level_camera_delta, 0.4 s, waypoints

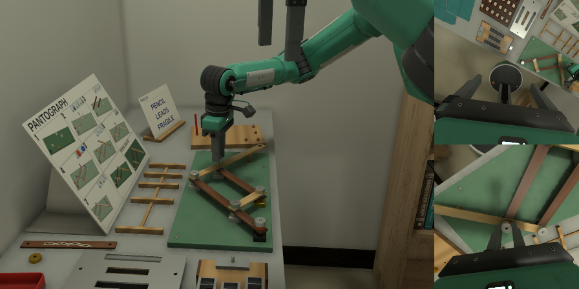R 1 500 1078, 0 100 1, -38 0 -93, 23. L 90 124 660, 0 100 0, -21 0 98, 110. Base. Camera 1361, 0 40 92, 100 0 0

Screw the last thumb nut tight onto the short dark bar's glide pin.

R500508499500500500478 L500500500500500500500 B500500500
